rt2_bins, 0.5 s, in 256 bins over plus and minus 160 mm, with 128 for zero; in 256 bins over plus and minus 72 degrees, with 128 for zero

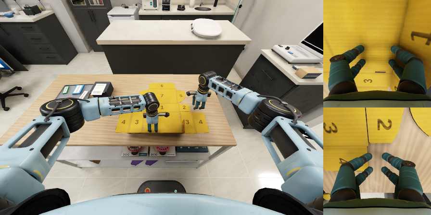R 591 -238 42, -1 0 -100, 100 -1 -1, 20, tips 18 -18 131, 19 18 131, -19 18 131, -19 -18 131. L 459 48 17, 0 0 -100, -100 0 0, 57, tips 18 37 131, 19 -36 131, -19 -36 131, -19 37 131. Base. Head 0 52. Camera 130 -1 621, 61 0 -79, 0 -100 0

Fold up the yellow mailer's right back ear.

0 128 128 128 128 128 128 210 128 128 128 128 128 128 128 128 128 128 128 128 125 128 128 128 128 128 128 129 128 127 128 127 128 128 129 128 128 127 128 132 127 128 128 128
